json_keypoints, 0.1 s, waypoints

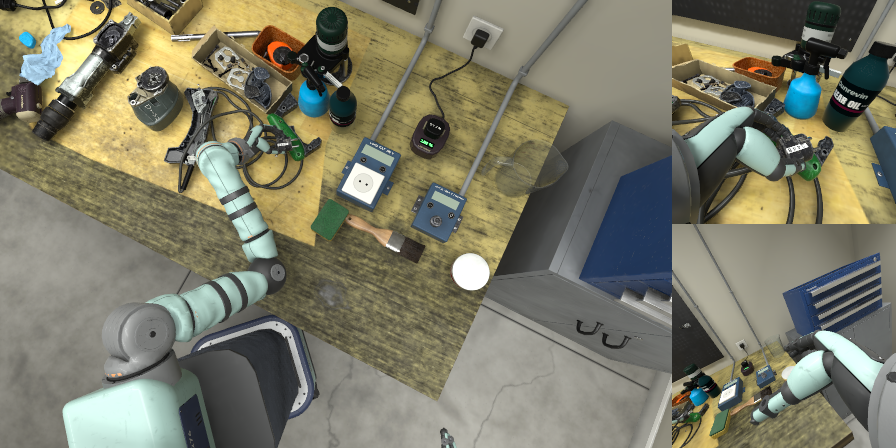R 471 -87 344, -3 93 -37, 100 5 3, 81, tips 13 -10 103, 18 89 104, 3 90 105. L 400 606 65, 71 -28 -65, -21 -96 20, 31, tips 15 -17 104, 19 -60 105, 4 -60 105. Camera 417 192 1098, 5 16 -99, 95 -31 0
{"right": {"points": [475.0, -198.2, 388.5, 420.6, -89.2, 342.7, 521.0, -84.3, 345.7], "thumb": [12.6, -10.3, 103.3], "index": [17.8, 89.0, 104.3], "middle": [3.4, 89.6, 105.3]}, "left": {"points": [315.0, 640.2, 143.3, 394.4, 581.8, 70.4, 404.9, 630.3, 60.4], "thumb": [14.9, -16.6, 104.3], "index": [18.8, -59.7, 105.1], "middle": [3.9, -59.9, 105.4]}}

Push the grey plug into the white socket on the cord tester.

{"right": {"points": [475.2, -198.2, 388.4, 420.9, -89.2, 342.5, 521.3, -84.2, 345.6]}, "left": {"points": [343.2, 626.8, 139.1, 417.9, 566.3, 65.0, 436.1, 598.6, 66.2], "thumb": [18.3, -59.8, 83.2], "index": [17.1, -29.7, 92.5], "middle": [4.1, -42.9, 98.5]}}
